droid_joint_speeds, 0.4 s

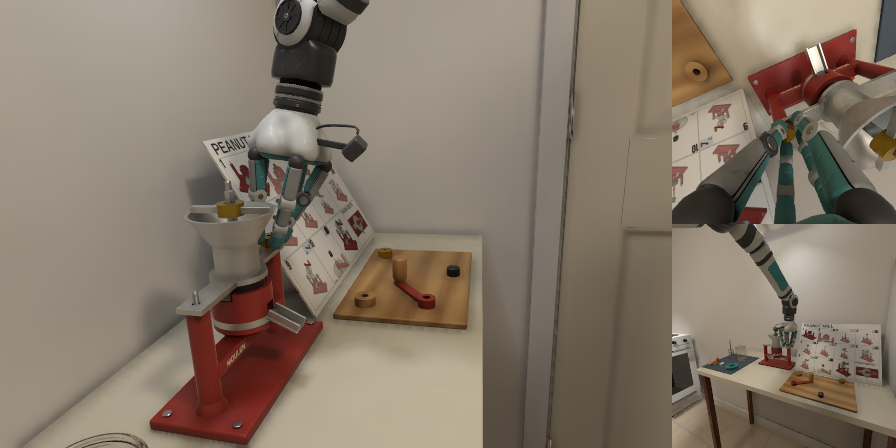R joints 33 53 78 18 41 -39, 655 -323 156, 24 8 -97, 97 -12 23, 26, tips 0 -7 151, 23 -3 155, 14 21 156, -15 27 156, -26 -2 155. Torso joints 791. Base. Camera 624 274 320, -7 -96 -27, -99 9 -6

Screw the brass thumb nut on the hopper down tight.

[0.07, 0.14, -0.32, 0.09, 0.46, -1.51, 0.74, 0.000, -0.002, 0.001, -0.003, -0.004, 0.000, 0.005, 0.003, 0.002, -0.001, -0.004, 0.001, 0.003, 0.000, 0.000, 0.001, 0.000, 0.000, 0.000]
